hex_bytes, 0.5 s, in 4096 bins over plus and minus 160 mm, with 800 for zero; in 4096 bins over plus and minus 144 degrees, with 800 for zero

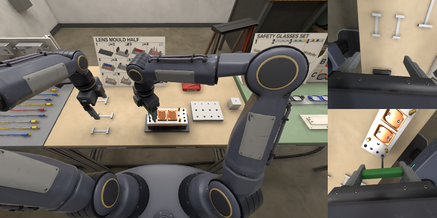R -68 476 324, 0 100 0, 61 0 -79, 83. L -278 468 343, 0 100 0, 0 0 100, 106. Base. Head 0 55. Camera 656, 0 82 57, 100 0 0

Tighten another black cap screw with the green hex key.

7F97FD8027FF806B835E0800800800800800800098800800800800800
